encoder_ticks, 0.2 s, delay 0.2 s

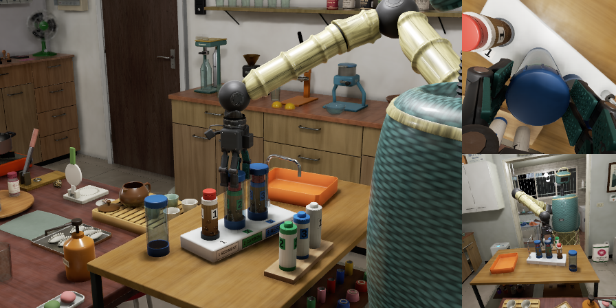R joints 124 22 51 102 119 63 35, 724 -26 1079, -1 0 -100, 45 -89 0, 71. Torso joints 710. Base. Camera -454 936 1616, 74 -60 -29, -63 -78 -1
3459,2303,2629,3211,3404,2764,2441,71,710,0,0,2048

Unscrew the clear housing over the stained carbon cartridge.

3517,2253,2544,3210,3489,2699,2956,71,710,0,0,2048
